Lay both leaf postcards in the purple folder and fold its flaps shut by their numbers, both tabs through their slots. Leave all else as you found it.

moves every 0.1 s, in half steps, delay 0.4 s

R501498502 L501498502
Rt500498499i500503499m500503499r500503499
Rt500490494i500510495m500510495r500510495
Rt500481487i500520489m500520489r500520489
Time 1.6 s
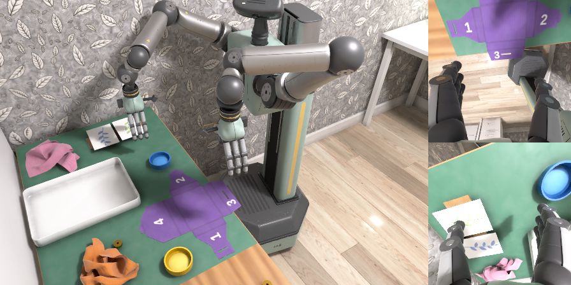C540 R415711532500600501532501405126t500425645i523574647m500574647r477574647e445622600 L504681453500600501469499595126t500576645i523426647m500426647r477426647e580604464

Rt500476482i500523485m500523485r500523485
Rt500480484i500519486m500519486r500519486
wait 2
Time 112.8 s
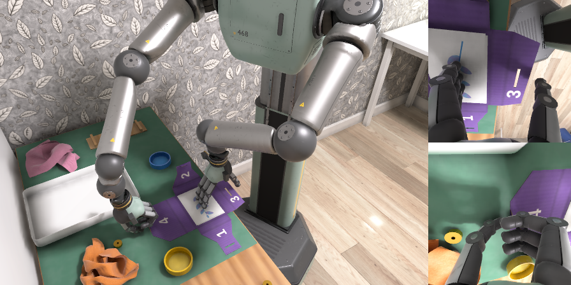C540 R433731422518598511583479552000t500500645i523511608m500511609r477511608e437615472 L497731460503600501585497552126t500576645i523426646m500426646r477426646e542631410

R517500511
R514498509t500498502
R510498506t500500501
R508498506 Lm500501501
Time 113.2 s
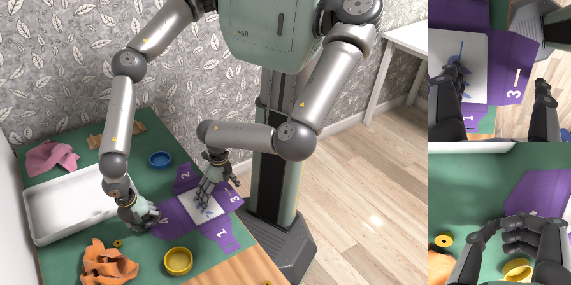C540 R437732424518598511583479552000t500501644i523511608m500511609r477511608e434615475 L497731460503600501585497552126t500576645i523425646m500426646r477426646e542631410

Rt500502500
Rt500503499
Rt500504499 Li500502500
Rt500504498 Lm500501500
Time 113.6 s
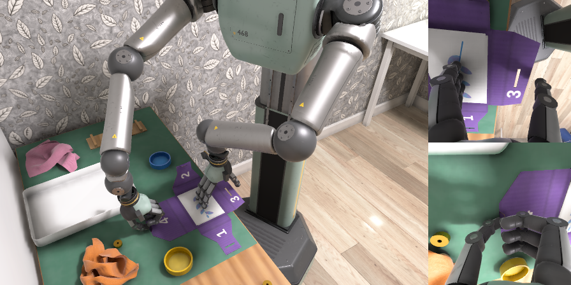C540 R438732425517598510583480551000t500498646i523511608m500511609r477511608e432614476 L496731460503600501585497552126t500576645i523426647m500426646r477426647e542631410

R505496504t500505498
R505488504
R505478504t500506497 Li500501501r500501500
R506470505499500502500
R512462507
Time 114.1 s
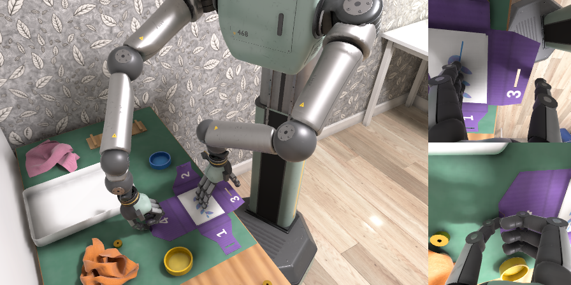C540 R438731425517598510583480552000t500498647i523511608m500511609r477511608e432614476 L496731460503600501585497552126t500576645i523426646m500426647r477426647e542631410

R517456511500500503500t500506497
R523452514500500503500t500506496
R529452519t500507496e476468514
R535454521500498500500
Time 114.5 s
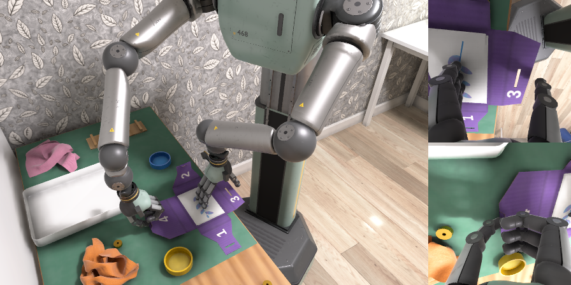C540 R438727425517598510584481551000t500498646i523511608m500511609r477511608e429611478 L496731460503600501585497552126t500576645i523426646m500426647r477426647e542631410

R538458524
R515474510t500506497
R477502486t500504498
R453534472t500502499
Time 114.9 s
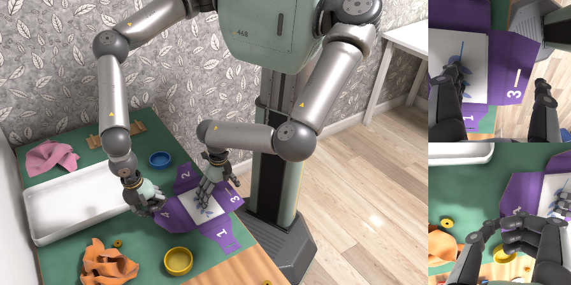C540 R442716428515599509584483551000t500499645i523511608m500511609r477511608e422604482 L496731460503600501585497552126t500576645i523426647m500426647r477426646e542631410

R450558469t500499501
R465570479t500496502
R484576492
R510560506t500496502 Lr500501501
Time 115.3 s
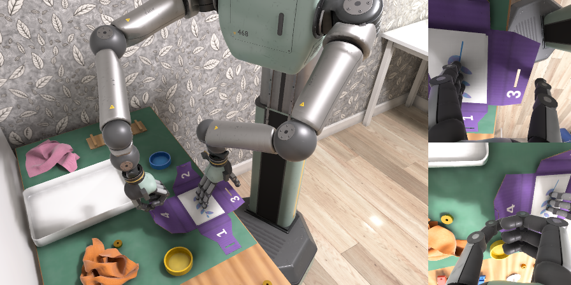C540 R441714428515598509584483552000t500505642i523511608m500511609r477511608e420601483 L497731460503600501585497552126t500576645i523426647m500426647r477426646e542631410

R538526524
R545492527
R533464523
R523446514499500502500
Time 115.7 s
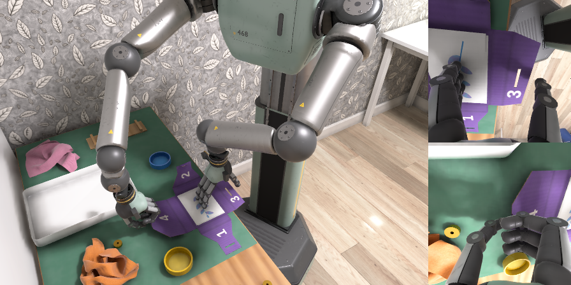C540 R435730424515598510583482552000t500502644i523511608m500511609r477511608e430611476 L496731460503600502585497552126t500576645i523426647m500426647r477426646e542631410

R521442512
R526446516499500502500
R531450518e480470512
R536454522500500503500
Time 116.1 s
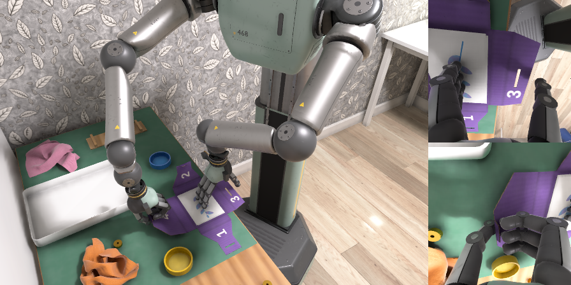C540 R443726428515599509584483552000t500500645i523511608m500511609r477511608e426611480 L496731460503600501585497552126t500576645i523426647m500426647r477426647e542631410

R540460523 Lr500501500
R543466526
R547472528499500502500
R547478528t500501499
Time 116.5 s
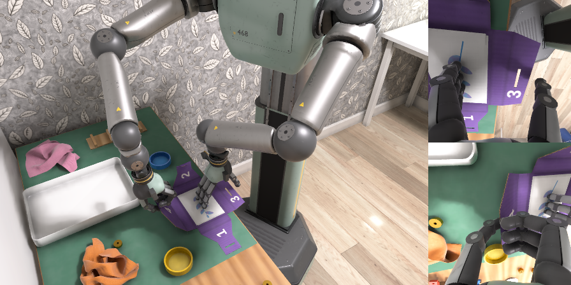C540 R449715432513599508584485552000t500500645i523511608m500511609r477511608e420604485 L496731460503600501585497552126t500576645i523426647m500426647r477426647e542631410

R551484530 Lm500500501
R552490531499500502500
R552496531
R542500525t500502500
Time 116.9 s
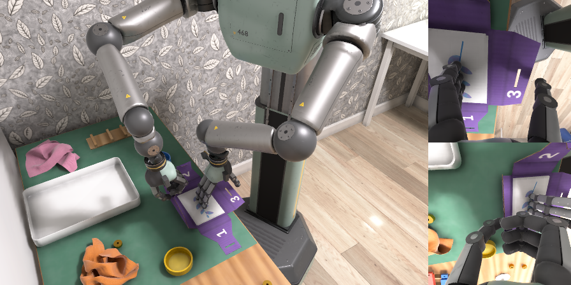C540 R458709438512599507584486552000t500499645i523511608m500511609r477511608e417601488 L496731460503600501585497552126t500576645i523426647m500426647r477426646e542631410

R521500512
R503508503499500504500 Lm500501500
R494524498495500509500
R491530495495500509500 Lm500501499
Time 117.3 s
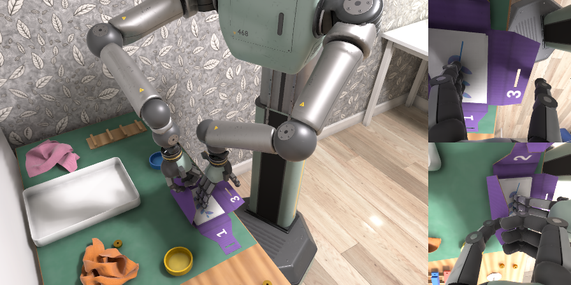C540 R469707444511599506584488552000t500500645i523511608m500511609r477511608e417602488 L497731460503600501585497552126t500576645i523426647m500426647r477426646e542631410

R491522492
R488516493t500499500
R488516493m500500499
R490516494 Li500502501r500502501
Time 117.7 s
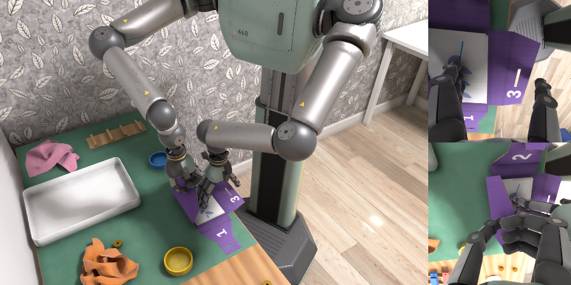C540 R469710444507600504585492552000t500501645i523511608m500511609r477511608e418604488 L496731460503600501585497552126t500576645i523426647m500426647r477426646e542631410

R491518495
R494514498
Rr500500501
R494478495501500498500i500501500e495482496
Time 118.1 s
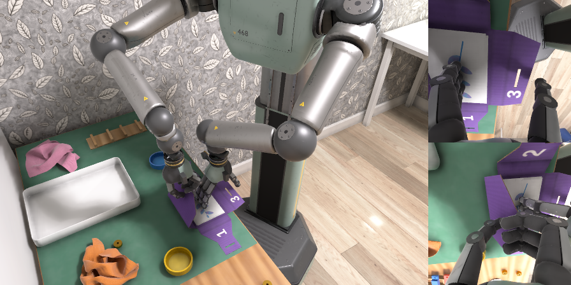C540 R466714443506600504585493552000t500501645i523511608m500511608r477511608e419605487 L496731460503600501585497552126t500576645i523426647m500426646r477426646e542631410

R482438487502500494500e484454500 Lm500500501
R465420479504500493500e482446503
R455434473505500491500e487458503 Lm500501501
R452458470506500492500e496476499 L502496501
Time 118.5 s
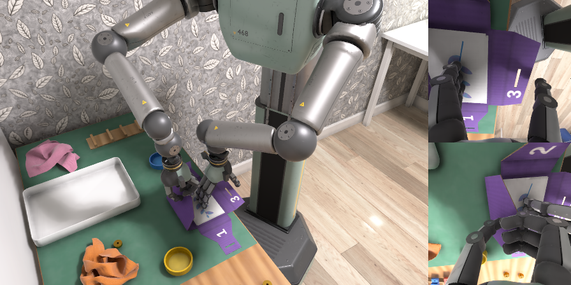C540 R465716442506600504585493552000t500500645i523511608m500511608r477511608e419607487 L496731460503600501585497552126t500576645i523426647m500426646r477426647e542631410

R450474469506500490500e502486491 L502482501
R462486476505500491500 L500478500
R483494489 L500484500i500500499r500499500
Li500499500
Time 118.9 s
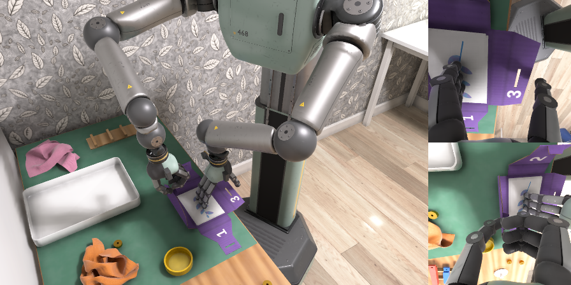C540 R457702437512599507584486552000t500500645i523512608m500511608r477511609e416597488 L496731460503600501585497552126t500576645i523426647m500426647r477426647e542631410

R505496504500500500500
Li500499500
hold
hold
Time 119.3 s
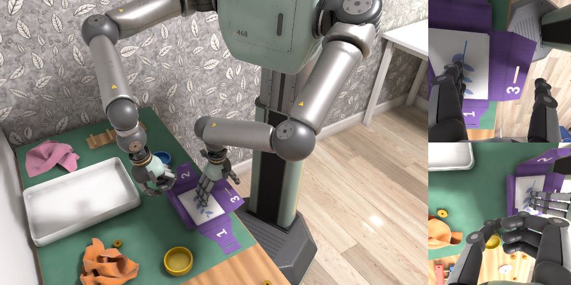C540 R450700433517598510584481551000t500500645i523512608m500511608r477511609e416595487 L496728460504600502585495552126t500576645i523428647m500426647r477427647e541630409

R503500500
R503502500 L503500500
hold
hold
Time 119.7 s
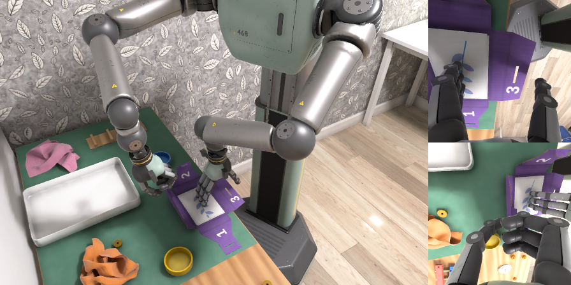C540 R450700433517598510584481551000t500500645i523512608m500511608r477511609e416595488 L496728460505600502585495552126t500576645i523426647m500426647r477426647e541630409

hold
Lt500493503i500503501m500503501r500503501
Lt500467510i500512505m500516506r500514505
Lt500433508i500534510m500538510r500536510
Lt500408493i500554508m500551508r500557507
Lt500409475i500552504m500547503r500546504
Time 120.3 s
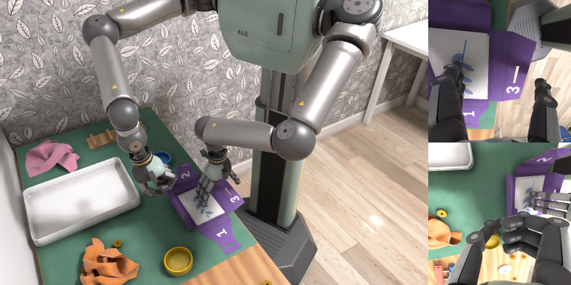C540 R450700433517598510584481551000t500500645i523512608m500511608r477511609e416595487 L496728460504600502585495552126t500576645i523426647m500426647r477426647e541630409

Lm500529500r500527500
Li500520498
Lt500483489i500505499m500509499r500504499
Lt500492493i500508492m500525491r500508493
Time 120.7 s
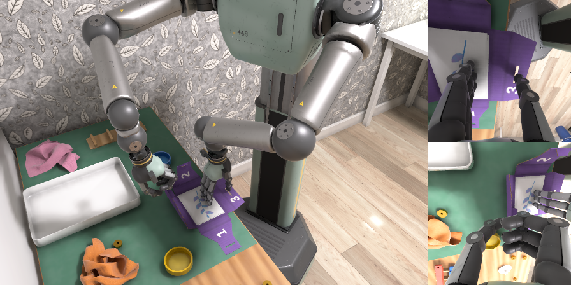C540 R450700433517598510584481551000t500500645i523512608m500511608r477511609e416595487 L496728460504600502585495552048t500523656i523455656m500458656r477457656e541630409

Lt500506499i500505475m500524475r500509476
Lt500518502i500502460m500520458r500503459
Lt500518501i500492462m500515457r500496463
Lt500518503i500489477m500515465r500494479
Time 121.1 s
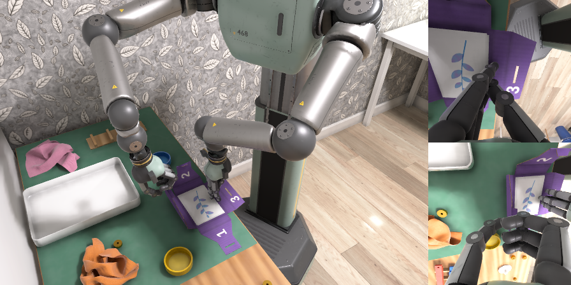C540 R450700433517598510584481551000t500500645i523512608m500511608r477511609e416595487 L496728460504600502585495552000t500479643i523490656m500468658r477484656e541630409

Lt500508500r500496490
Lt500508501i500496497m500500494r500497496
Lt500505501r500498497
Rt500496502i500500504m500501505r500501504 Lm500501499
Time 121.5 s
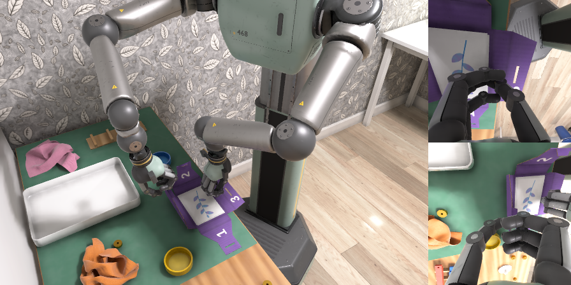C540 R450700433517598510584481551000t500500645i523512608m500511608r477511609e416595487 L496728460504600502585495552000t500490643i523497618m500479629r477494618e541630409

Rt500478507i500509521m500509522r500509521 Lt500501501
Rt500456508i500533537m500533537r500533536 Lm500501499
Rt500441503i500549533m500549533r500549533
Rt500445496i500552516m500551516r500551516 Lt500499500
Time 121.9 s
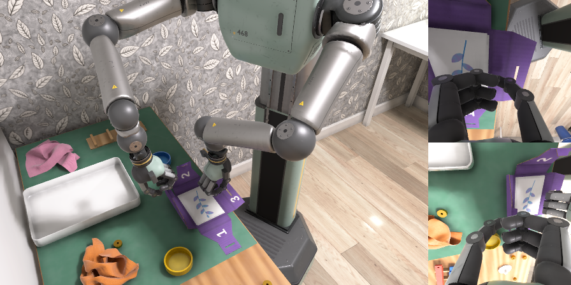C540 R450700433517598510584481551000t500500645i523512608m500511608r477511609e416595487 L496728460504600502585495552000t500500644i523489608m500487610r477490609e541630409

Rt500459491i500533502m500533502r500533502 Lt500499501m500501500
Lm500501500
Ri500505499m500505499
Rr500502500 Lt500499500
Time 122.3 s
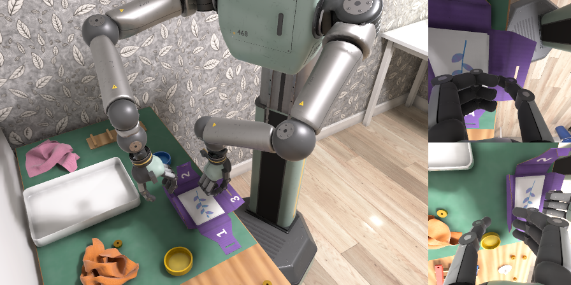C540 R450700433517598510584481551057t500465654i523540645m500540645r477540645e416595487 L496728460504600502585495552000t500501644i523489608m500488609r477489608e541630409

R503494500 L503494500
R503482500e505484494 L503482500e501484498
R503468500e505470494 L502470501e500470500
R503466503e504468495 L502468501e500466500
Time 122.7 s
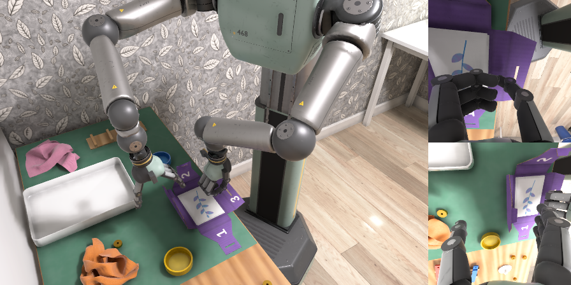C540 R450700433517598510584481551126t500426646i523573647m500573647r477573647e416595487 L496728460504600502585495552000t500501645i523489608m500488609r477489608e541630409

R503480503 L503480503e500478500
R502492501
hold
hold
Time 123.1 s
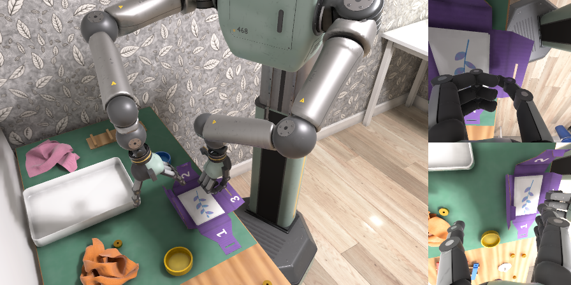C540 R450696432517598510584481551126t500424645i523574647m500574647r477574647e416591487 L496725460504600502585495552000t500500645i523489608m500489608r477489608e541626409

hold
hold
R508486506t500504500i500497500m500497500r500497500 L504494501
R512474507501500498500t500507500i500493500m500493500r500493500 L506492502
